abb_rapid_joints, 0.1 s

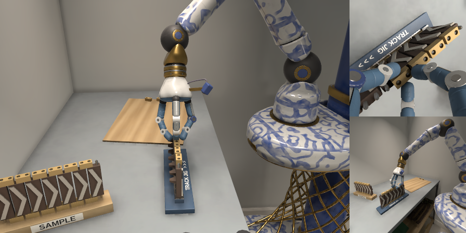R joints 32 27 46 109 10 41 -16, 510 150 981, 10 45 -89, 94 25 24, 19, tips 0 -19 146, 12 7 145, -16 9 147. Torso joints 519. Base. Camera 678 843 1375, -21 -88 -43, -97 24 -1
MoveAbsJ [31.8,27.3,46.0,108.8,9.6,41.1,-15.8], vmax, fine, tool0;
g_MoveTo 18.7;
Set_thumb [0.0,-19.3,146.3];
Set_index [11.9,7.1,144.6];
Set_middle [-16.4,9.2,146.6];
Set_torso [518.9];
Set_base [0.0,0.0,0.0];

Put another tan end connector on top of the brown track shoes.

g_MoveTo 25.0;
Set_thumb [0.0,-20.9,146.8];
Set_index [16.9,10.1,145.6];
Set_middle [-18.9,10.4,147.1];
Set_base [-0.1,0.2,0.0];
